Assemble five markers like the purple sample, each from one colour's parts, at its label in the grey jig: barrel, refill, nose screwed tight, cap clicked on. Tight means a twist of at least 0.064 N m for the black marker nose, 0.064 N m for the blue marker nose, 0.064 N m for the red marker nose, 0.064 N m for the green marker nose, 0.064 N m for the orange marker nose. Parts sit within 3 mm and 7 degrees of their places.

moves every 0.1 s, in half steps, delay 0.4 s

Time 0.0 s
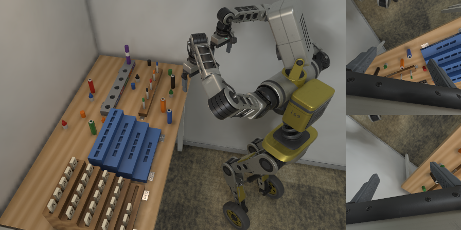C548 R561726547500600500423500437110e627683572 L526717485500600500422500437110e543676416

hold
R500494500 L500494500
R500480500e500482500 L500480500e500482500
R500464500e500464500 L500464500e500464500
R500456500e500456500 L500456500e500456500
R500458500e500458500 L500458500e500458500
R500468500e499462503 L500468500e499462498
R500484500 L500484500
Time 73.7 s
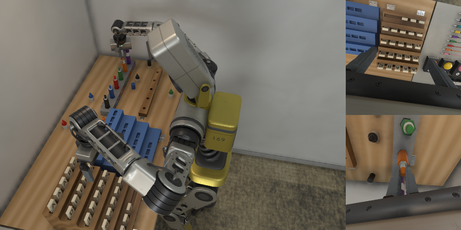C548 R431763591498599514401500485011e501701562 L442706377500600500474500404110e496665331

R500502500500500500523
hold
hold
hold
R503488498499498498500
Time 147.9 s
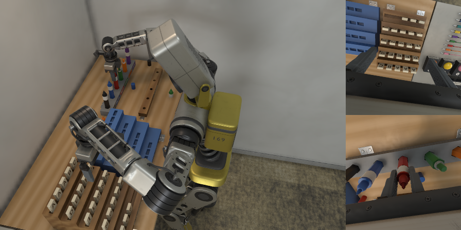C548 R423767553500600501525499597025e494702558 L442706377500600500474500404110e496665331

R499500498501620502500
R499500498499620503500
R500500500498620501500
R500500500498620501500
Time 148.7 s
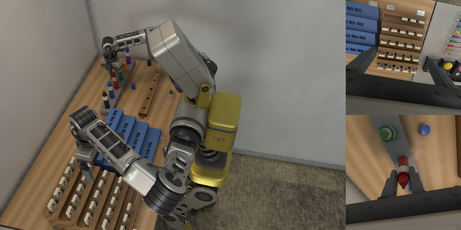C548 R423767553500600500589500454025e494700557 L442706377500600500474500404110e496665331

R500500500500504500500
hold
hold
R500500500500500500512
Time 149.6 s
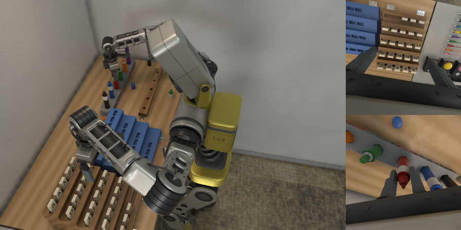C548 R423767553500600500543500410037e494698557 L442706377500600500474500404110e496665331

R500500500500414500500
R500500500500396500500
R500500500500392500500
R500500500500392500500
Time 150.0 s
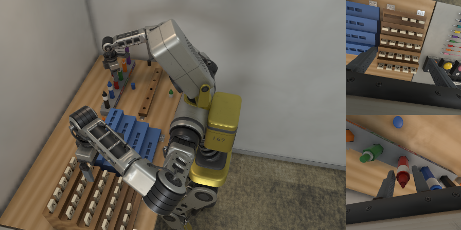C548 R423767553500600500549500413037e494698557 L442706377500600500474500404110e496665331

R500500500500392500500
R501500502500392500500
R500500500500390500500e500500500
R500500500500390500500
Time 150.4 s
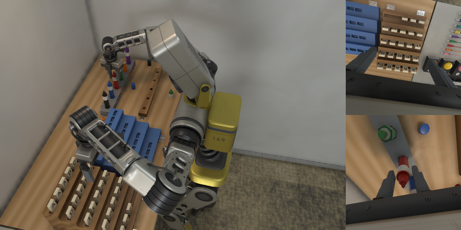C548 R423767553500600500596500472037e494700557 L442706377500600500474500404110e496665331

R497500499500392500500
R500500500500392500500
R500500500500390500500
R500500500500392500500
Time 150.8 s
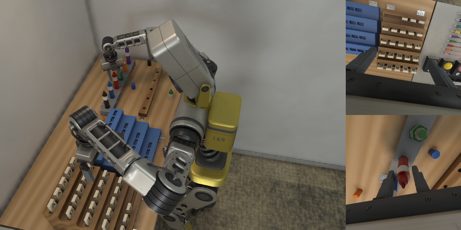C548 R423767553500600500587500550037e494701558 L442706377500600500474500404110e496665331

R500500500500392500500
R500500500500392500500e500498500
R500500500500392500500
R500500500500390500500
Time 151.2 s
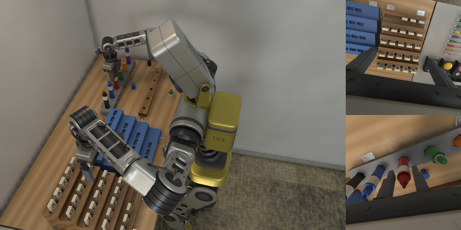C548 R423767553500600500523500597037e494702558 L442706377500600500474500404110e496665331

R500500500500390500500
R500500500500392500500
R500500500500400500483
R500500500499436498500
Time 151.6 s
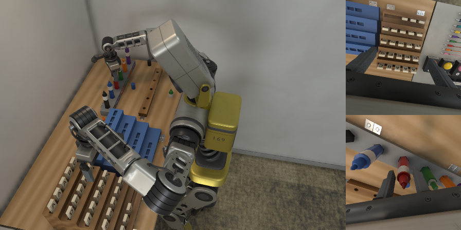C548 R423767553500600500446500584037e494703558 L442706377500600500474500404110e496665331

R500500500499476498500
hold
R500500500500508500492
R500500500500546500500
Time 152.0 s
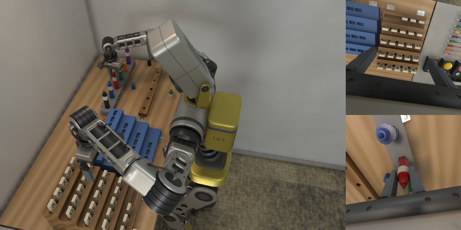C548 R423767553500600500403500525025e495704558 L442706377500600500474500404110e496665331

R500500500500586500500e502490499
R500500500500604500500
R502500499500608500500
R502500499500608500500
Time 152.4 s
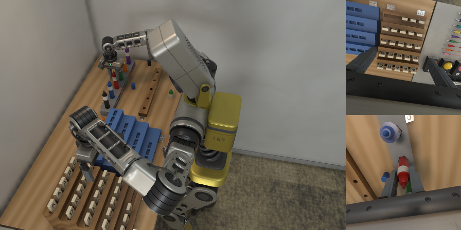C548 R423767553500600500403500526025e494704558 L442706377500600500474500404110e496665331

R500500500500608500500
R500500500500610500500
R499500498500610500500
R499500498498608501500e499492498
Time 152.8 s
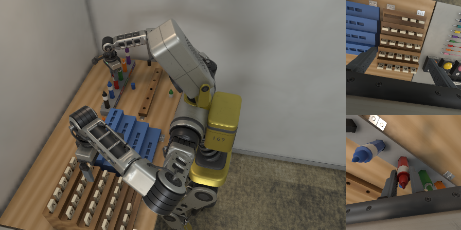C548 R423767553500600500449499586025e494703558 L442706377500600500474500404110e496665331

R500500500498608501500
R499500498498608501500
R499500498500610500500
R499500498500610500500
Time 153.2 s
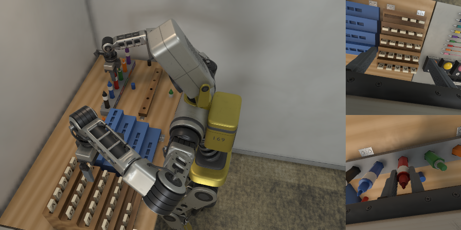C548 R423767553500600501527499596025e494703558 L442706377500600500474500404110e496665331

R499500498498608501500
R499500498499608503500e503492501
R499500498499608503500
R499500498498608501500
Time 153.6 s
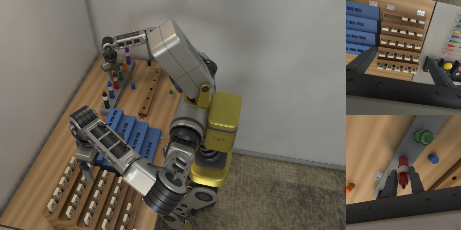C548 R423767553500600501583499555025e494701558 L442706377500600500474500404110e496665331

R499500498498610501500
R499500498500610500500
R499500498500602500500
R497500499498564501500e499494498
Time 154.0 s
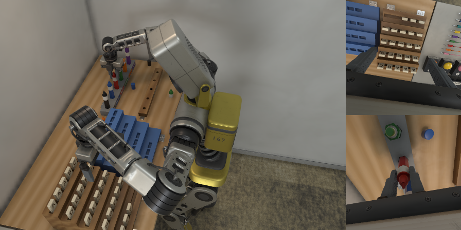C548 R423767553500600500595500468025e494700557 L442706377500600500474500404110e496665331

R500500500500524500500
R501500502500506500500
hold
R502500499500502500519
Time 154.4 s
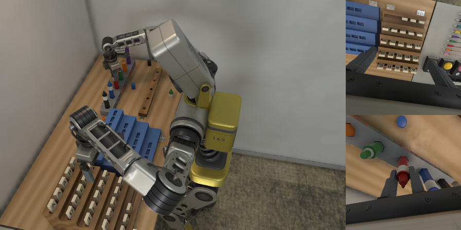C548 R423767553500600500548500412025e494700557 L442706377500600500474500404110e496665331

hold
hold
hold
R501494502500498500500
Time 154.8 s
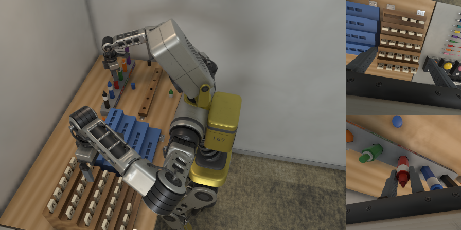C548 R423767553500600500544500410025e494699557 L442706377500600500474500404110e496665331

R501462502500494500500
R507430500500486500506
R526426496500468500500
R550444494500448500500
R581480492500432500500
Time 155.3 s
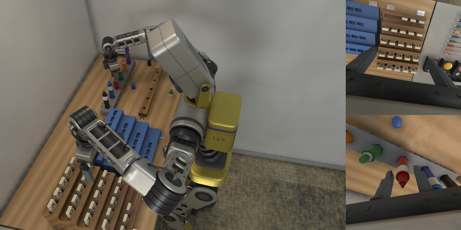C548 R423767553500600500543500410044e494699557 L442706377500600500474500404110e496665331

R608514490500422500500
R618534488499418498500e604520543
R617544487499416498500e601526534
R617548487499416498500
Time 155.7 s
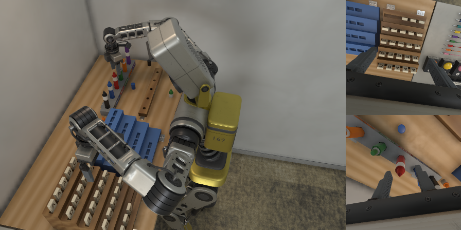C548 R429753553500600500563500423050e500693560 L442706377500600500474500404110e496665331

R617548487499416498500
R617548487500416500500
R616548488500416500500
R616546488501418497500
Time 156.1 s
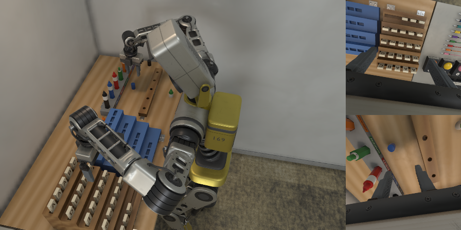C548 R453759550500600500596500472050e522697569 L442706377500600500474500404110e496665331

R610544489501422497500
R591538489500438500500e599546467
R569532492500458500500e577534469
R536518495499478498500e541516483
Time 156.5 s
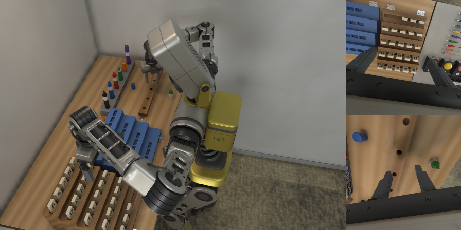C548 R478769547499600500594501534050e546708571 L442706377500600500474500404110e496665331

hold
R500500500
hold
R501506502
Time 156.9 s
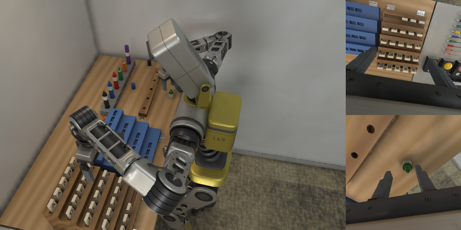C548 R496777545499600500571500571050e567717565 L442706377500600500474500404110e496665331

R499536503
R499564503
R501562502e478480510
R501544502501500502460e482480508
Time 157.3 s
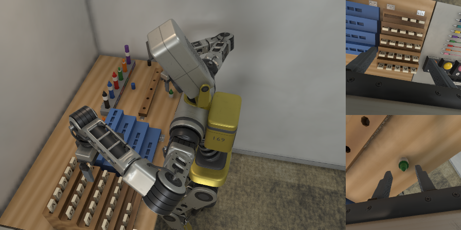C548 R500778545500600500566500575050e569717564 L442706377500600500474500404110e496665331

R500524500501500502460
R500508500500500500465
hold
R500502500
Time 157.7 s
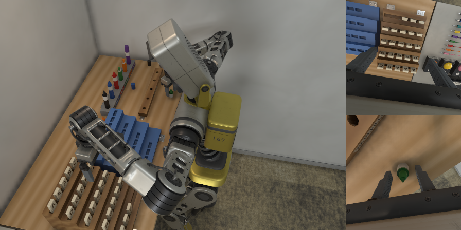C548 R500789546501600500566500575050e566715566 L442706377500600500474500404110e496665331

R500498500
R496490500500496500500
R481476507500470500500
R460464514500440500500
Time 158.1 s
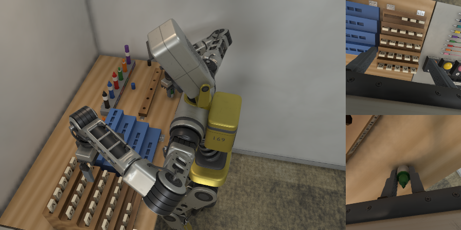C548 R500791545500600500566500575025e565713567 L442706377500600500474500404110e496665331

R435460524500414500500
R416460531500398500500
R408460533500392500500
R406458534500390500500
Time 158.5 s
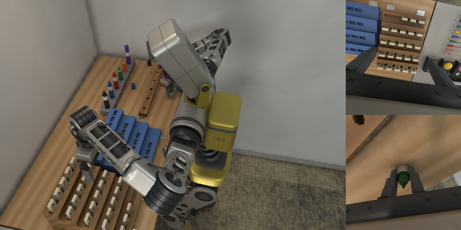C548 R497788546500600500554500584025e564713567 L442706377500600500474500404110e496665331

R408458533500390500500
R408458533498390501500e421472500
R409460535500388500500
R407458536501388502500
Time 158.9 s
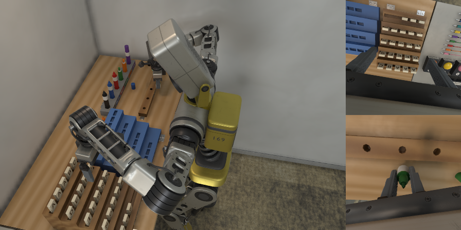C548 R479779553500600500482500598025e549710571 L442706377500600500474500404110e496665331

R408460533500390500500
R408460533501390502500
R411460534501390502500
R413464533500394500500
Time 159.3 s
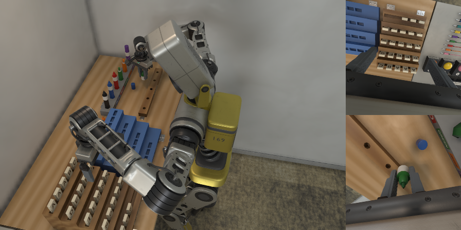C548 R459770560500600500415500553025e531705571 L442706377500600500474500404110e496665331

R419474531500412500500
R430488527501432502500
R457498518501460502500
hold
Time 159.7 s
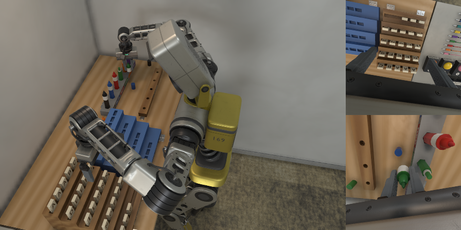C548 R439761568500600500403500475025e513701568 L442706377500600500474500404110e496665331

R499500503
Re500492500
hold
hold
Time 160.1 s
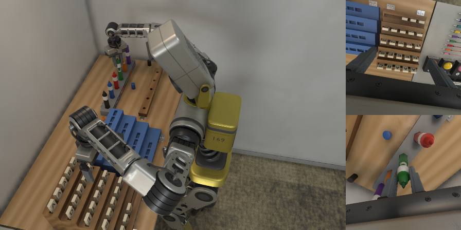C548 R427759572500600499422500438025e498702560 L442706377500600500474500404110e496665331

R500514500
R499528503
R499532503
R500528500
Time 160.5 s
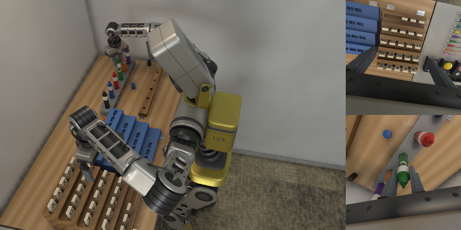C548 R427759572500600500422500438025e498701560 L442706377500600500474500404110e496665331

R502522499
R500516500500508500500
R500510500500548500500
R500508500500592500500
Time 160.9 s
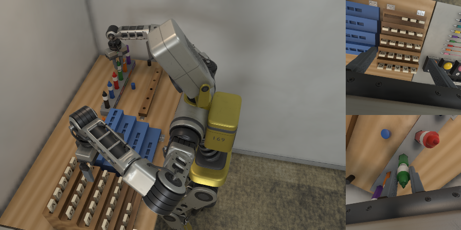C548 R427764572500600500422500438025e498703560 L442706377500600500474500404110e496665331

R501508502500614500500
R501508502500618500500
R500508500500618500500e497494499
R500508500500618500500
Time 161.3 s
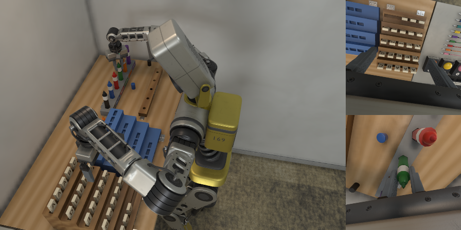C548 R427766572500600500409500458025e498704560 L442706377500600500474500404110e496665331

R500508500500618500500
R500508500500618500500
R500508500500620500500
R500508500500620500500
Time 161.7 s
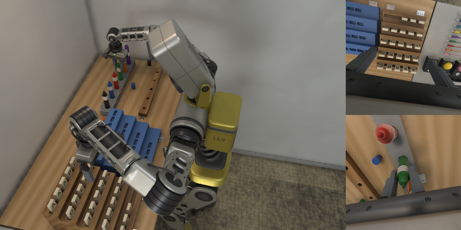C548 R427766572500600500409500542025e498703560 L442706377500600500474500404110e496665331

R500508500500618500500e496494498
R500508500498618501500e499490498
R500508500500618500500e499496498
R500508500500618500500e497498499
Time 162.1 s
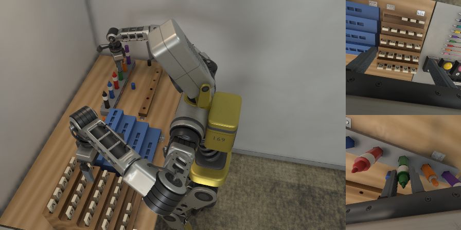C548 R427766572500600501464499593025e497702560 L442706377500600500474500404110e496665331

R500508500500618500500
R500508500500618500500
R500508500500620500500
R500508500500620500500
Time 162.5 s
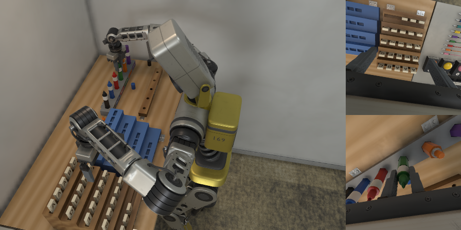C548 R427766572500600500558500582025e497701560 L442706377500600500474500404110e496665331

R498508501500618500500
R497508499500618500500
R498508501500618500500e500490496
R500508500500618500500
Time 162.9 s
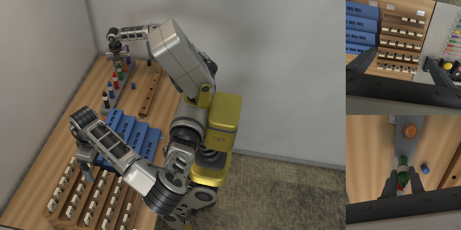C548 R427766572500600500600500507025e497700559 L442706377500600500474500404110e496665331

R498508501500618500500
R498508501500610500500
R498508501500570500500
R498508501500528500500
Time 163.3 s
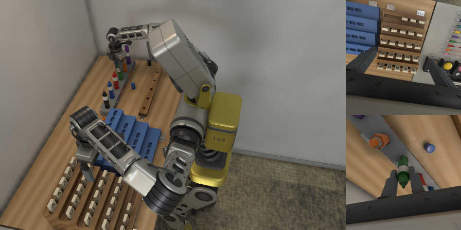C548 R427766572500600500570500428025e496699559 L442706377500600500474500404110e496665331

hold
hold
R498508501501500502512
R498506501
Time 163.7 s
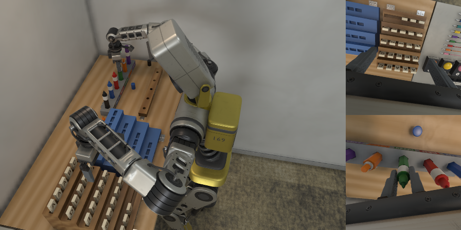C548 R427766572500600500514500401025e496698558 L442706377500600500474500404110e496665331

R500502500500492500500
R502498499500450500500
R500498500500406500500
R500500500500384500500
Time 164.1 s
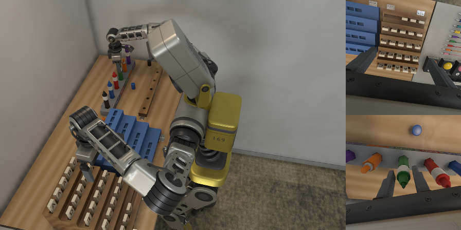C548 R427767572500600500513500401037e496698558 L442706377500600500474500404110e496665331

R500500500500380500500
R500500500500380500500
R500500500500380500500
R500500500500380500500e500500500
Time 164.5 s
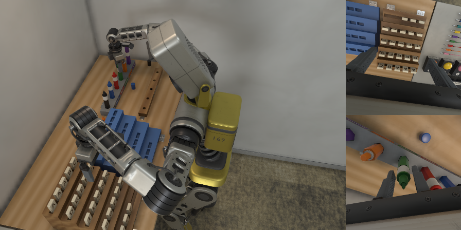C548 R427767572500600500556500417037e496699559 L442706377500600500474500404110e496665331

R500500500500380500500
R498498501500380500500
R500500500500380500500
R500500500500380500500
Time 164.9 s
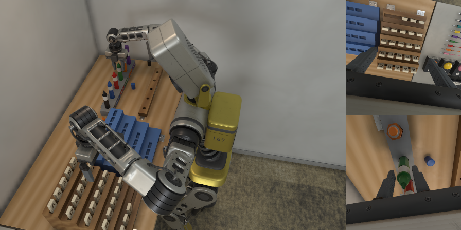C548 R427767572500600500600500492037e497700559 L442706377500600500474500404110e496665331

R500502500500380500500
R500500500500382500500
R500500500500382500500
R500500500500380500500e500498500
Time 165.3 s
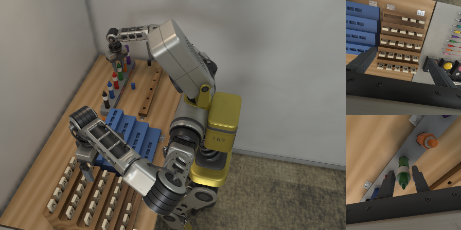C548 R427767572500600500576500565037e497701559 L442706377500600500474500404110e496665331

R500500500500380500500
R500500500500380500500
R500502500499380498500
R500500500499380498500
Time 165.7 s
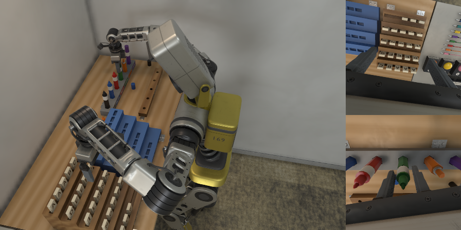C548 R427767572500600501487500599037e497703560 L442706377500600500474500404110e496665331

R500500500500380500500
R500500500498380501500
R500500500500388500483
R500500500500430500500e497496499
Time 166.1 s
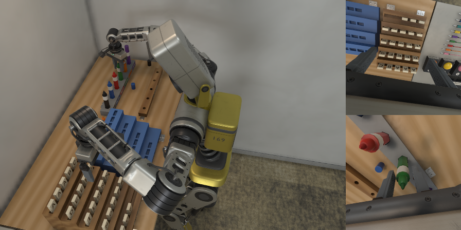C548 R427767572500600500414500551037e497703560 L442706377500600500474500404110e496665331

R500500500500474500500
hold
R500500500500508500500
R500500500500550500492
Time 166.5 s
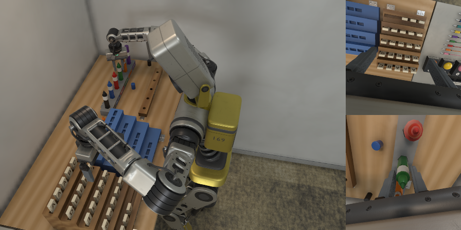C548 R427767572500600500404500472025e498705560 L442706377500600500474500404110e496665331

R500500500500596500500
R500500500500616500500
R500500500500620500500
R500500500500620500500
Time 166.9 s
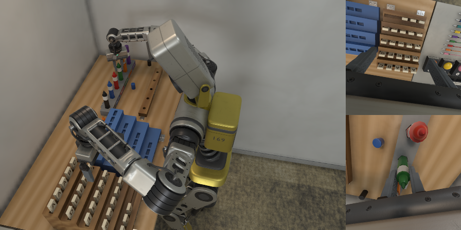C548 R427767572500600500404500473025e498704560 L442706377500600500474500404110e496665331

R500500500500620500500e499492498
R500500500500620500500
R500500500500620500500
R498500501501620502500
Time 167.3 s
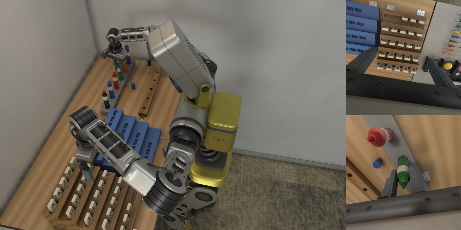C548 R427767572500600500417500555025e497704560 L442706377500600500474500404110e496665331

R497500499501620502500
R498500501501620502500
R498500501501620502500e499488498
R498500501501620502500
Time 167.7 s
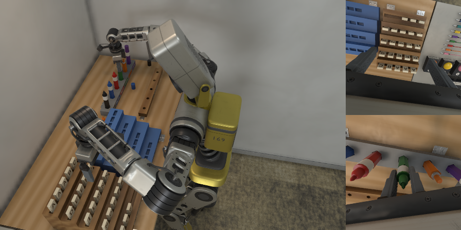C548 R427767572501600500491500600025e497702560 L442706377500600500474500404110e496665331

R498500501501620502500
R498500501501620502500
R498500501501620502500
R498500501500620500500
